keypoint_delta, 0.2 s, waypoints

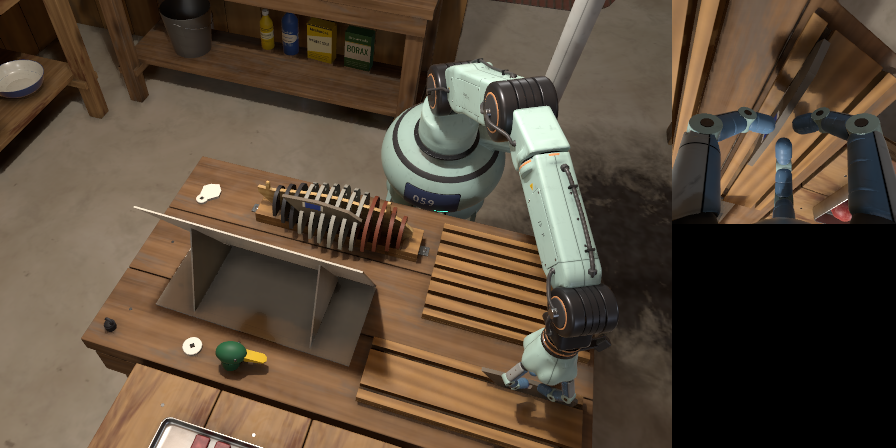R 368 956 422, 0 100 0, -29 0 -96, 21, tips 0 -19 133, 16 9 132, -16 9 133. Base. Camera 1882, 1 77 63, 100 -2 0

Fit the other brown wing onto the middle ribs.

R500514500497500491503500509t500506500i496498500m505498500 B500500500
